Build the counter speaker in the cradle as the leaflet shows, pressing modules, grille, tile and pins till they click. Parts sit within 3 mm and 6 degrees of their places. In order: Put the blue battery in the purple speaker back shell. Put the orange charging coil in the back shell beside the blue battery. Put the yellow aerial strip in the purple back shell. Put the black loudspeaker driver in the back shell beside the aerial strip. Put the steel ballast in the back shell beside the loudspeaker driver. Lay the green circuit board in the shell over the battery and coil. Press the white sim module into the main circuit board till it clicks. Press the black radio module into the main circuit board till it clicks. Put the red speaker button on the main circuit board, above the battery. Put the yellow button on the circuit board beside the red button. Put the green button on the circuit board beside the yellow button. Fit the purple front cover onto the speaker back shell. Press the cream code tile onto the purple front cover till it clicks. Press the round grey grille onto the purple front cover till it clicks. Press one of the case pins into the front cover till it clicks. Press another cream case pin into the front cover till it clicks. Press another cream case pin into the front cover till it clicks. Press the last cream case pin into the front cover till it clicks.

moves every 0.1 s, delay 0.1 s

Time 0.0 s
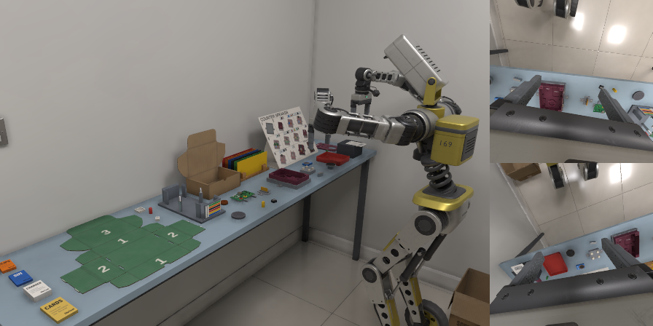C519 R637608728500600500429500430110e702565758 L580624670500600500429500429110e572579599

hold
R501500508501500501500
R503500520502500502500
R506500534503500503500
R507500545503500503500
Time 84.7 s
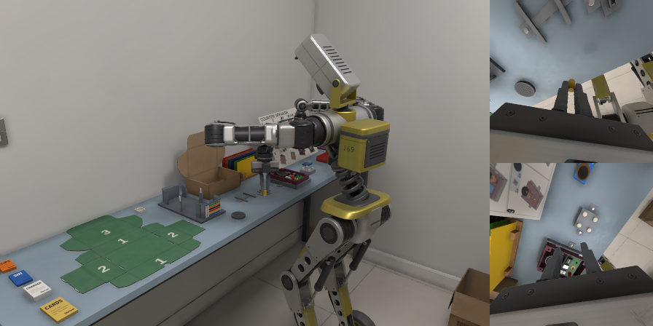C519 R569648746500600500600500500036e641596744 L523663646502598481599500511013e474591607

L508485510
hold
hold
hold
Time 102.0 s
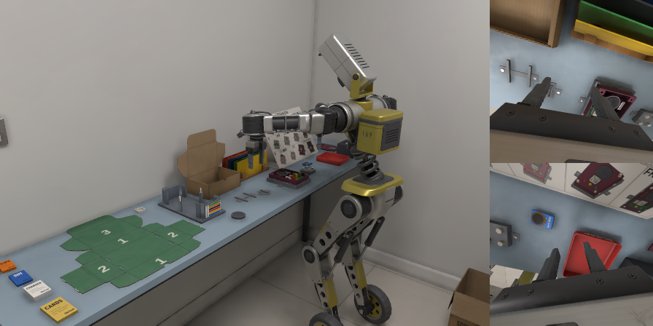C519 R605662800500600500523501597048e678599796 L513658703499600500558500581076e508590632

R524502550500514500500e514500497
R523502549500514500500e509499498
R523502549501513500500
R523502550501512500500
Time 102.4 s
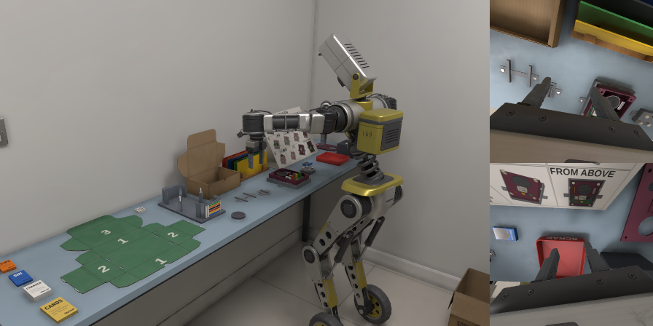C519 R615663821499600500544501590048e682599795 L513658703500600500558500581076e508590633

R523503550500511500500
R522505548500510499500
R520514544500509499500
R517524538501507500500
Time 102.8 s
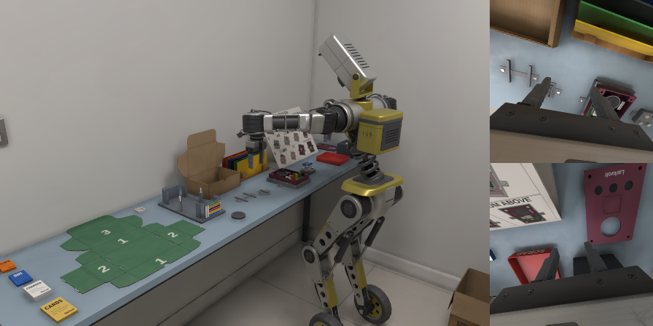C519 R625665843500600499558501582048e677601796 L513658703500600500558500581076e508590633

R511529524501504500500
R504528510501502500500
R499518502
hold
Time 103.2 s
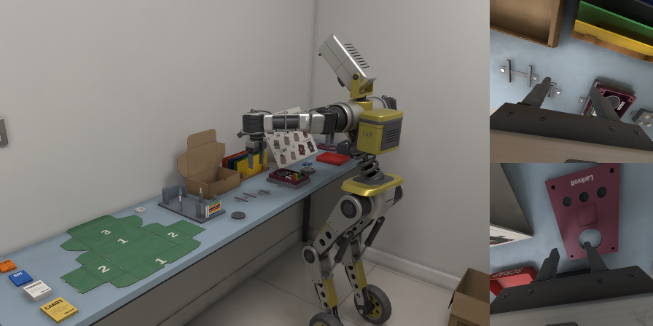C519 R629677852500600500563501578048e671606795 L513658703500600500558500581076e508590633

hold
R500500500
hold
R501503499
R501506498
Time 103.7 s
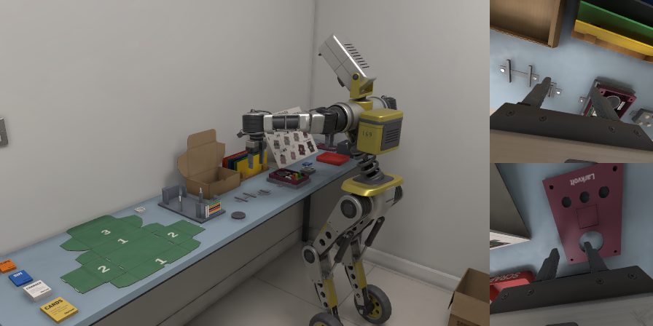C519 R629677852500600500563500578048e672606795 L513658703500600500558500581076e508590633

R501509499500500499500
R501510499
R500509500
R500506500
